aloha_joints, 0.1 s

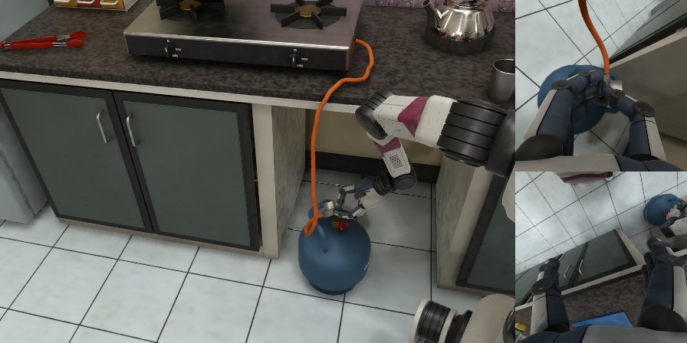R joints 170 6 82 108 -49 -76 4, 455 69 933, 0 0 -100, 0 100 0, 126, tips 0 -75 145, 23 74 147, 0 74 147, -23 74 147. L joints 90 48 58 66 -119 -71 -64, 443 594 389, -36 64 -67, 44 76 49, 3, tips 0 9 141, 23 -6 146, 0 -11 145, -23 -9 145. Torso joints 20. Camera -555 130 1527, 59 46 -66, 58 -81 -6
[1.570, 0.843, 1.011, 1.144, -2.079, -1.235, -1.115, 0.02, 0.000, 0.009, 0.141, 0.023, -0.006, 0.146, 0.000, -0.011, 0.145, -0.023, -0.009, 0.145, 2.964, 0.098, 1.431, 1.889, -0.854, -1.319, 0.074, 1.00, 0.000, -0.075, 0.145, 0.023, 0.074, 0.147, 0.000, 0.074, 0.147, -0.023, 0.074, 0.147, 0.020]

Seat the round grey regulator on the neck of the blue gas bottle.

[1.587, 0.956, 1.047, 1.316, -2.153, -1.255, -0.948, 0.00, 0.000, -0.010, 0.130, 0.023, 0.007, 0.140, 0.000, -0.003, 0.141, -0.023, 0.006, 0.139, 2.964, 0.099, 1.430, 1.890, -0.854, -1.318, 0.074, 1.00, 0.000, -0.075, 0.145, 0.023, 0.074, 0.147, 0.000, 0.074, 0.147, -0.023, 0.074, 0.147, 0.020]
